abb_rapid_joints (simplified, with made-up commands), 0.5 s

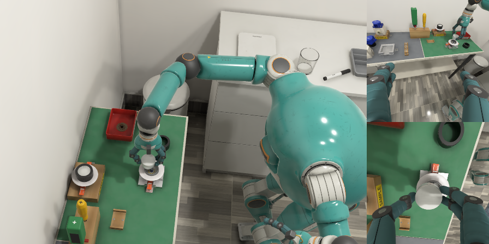R joints 114 39 -67 77 89 -97 -114, 574 -31 877, 0 1 -100, -100 5 0, 44, tips 0 -31 145, 12 30 146, -12 30 147. L joints 12 55 87 139 -66 103 -82, 295 384 1034, 71 -40 -58, -46 -89 5, 126, tips 0 75 145, 12 -74 147, -12 -74 147. Torso joints 365. Base. Camera 673 905 2305, -14 -60 -79, -99 14 6
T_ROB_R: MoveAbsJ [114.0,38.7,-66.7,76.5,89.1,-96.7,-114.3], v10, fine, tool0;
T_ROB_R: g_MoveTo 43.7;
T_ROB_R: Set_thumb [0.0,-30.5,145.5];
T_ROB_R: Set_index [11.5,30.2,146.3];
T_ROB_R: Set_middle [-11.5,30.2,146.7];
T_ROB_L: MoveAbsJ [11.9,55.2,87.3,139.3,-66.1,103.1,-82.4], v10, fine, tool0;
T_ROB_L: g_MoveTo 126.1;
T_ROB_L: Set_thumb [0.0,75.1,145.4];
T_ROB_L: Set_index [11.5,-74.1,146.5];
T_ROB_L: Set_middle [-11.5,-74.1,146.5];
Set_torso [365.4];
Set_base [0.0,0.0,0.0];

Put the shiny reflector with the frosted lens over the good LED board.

T_ROB_R: MoveAbsJ [114.3,38.6,-68.0,78.6,90.2,-96.0,-114.9], v30, fine, tool0;
T_ROB_R: g_MoveTo 29.1;
T_ROB_R: Set_thumb [0.0,-23.3,144.1];
T_ROB_R: Set_index [11.5,24.7,145.2];
T_ROB_R: Set_middle [-11.5,24.7,145.6];
T_ROB_L: MoveAbsJ [11.8,55.0,87.2,139.4,-66.2,103.1,-82.5], v10, fine, tool0;
Set_torso [366.4];
Set_base [-0.1,-0.1,0.0];
